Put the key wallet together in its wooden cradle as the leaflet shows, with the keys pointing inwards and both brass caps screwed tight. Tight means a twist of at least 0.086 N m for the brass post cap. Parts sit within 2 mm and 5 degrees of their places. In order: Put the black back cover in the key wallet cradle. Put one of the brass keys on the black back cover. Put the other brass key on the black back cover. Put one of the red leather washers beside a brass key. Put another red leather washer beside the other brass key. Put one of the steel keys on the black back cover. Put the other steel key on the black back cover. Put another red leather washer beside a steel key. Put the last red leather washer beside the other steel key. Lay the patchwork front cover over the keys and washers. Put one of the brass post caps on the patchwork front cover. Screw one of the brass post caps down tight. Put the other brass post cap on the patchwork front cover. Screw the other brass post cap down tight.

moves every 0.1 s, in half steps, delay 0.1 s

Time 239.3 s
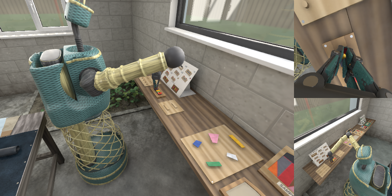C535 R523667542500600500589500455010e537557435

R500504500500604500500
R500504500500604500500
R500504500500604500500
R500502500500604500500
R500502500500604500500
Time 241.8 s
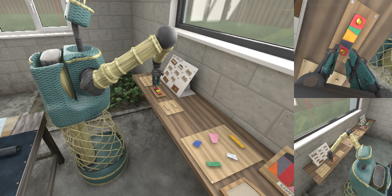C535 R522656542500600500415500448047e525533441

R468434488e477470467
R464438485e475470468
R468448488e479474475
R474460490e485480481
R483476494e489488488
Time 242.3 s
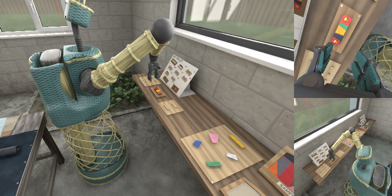C535 R514641538500600500415500448060e519526433

R489488497e494494497
Re499498498
hold
hold
hold
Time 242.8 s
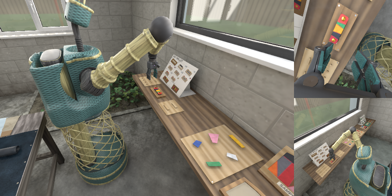C535 R513640538500600500415500448060e518525433

hold
hold
hold
hold
hold
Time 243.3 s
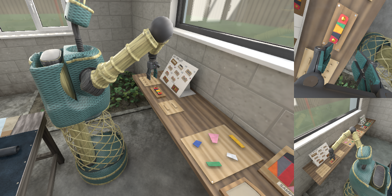C535 R513640538500600500415500448060e518525433

done
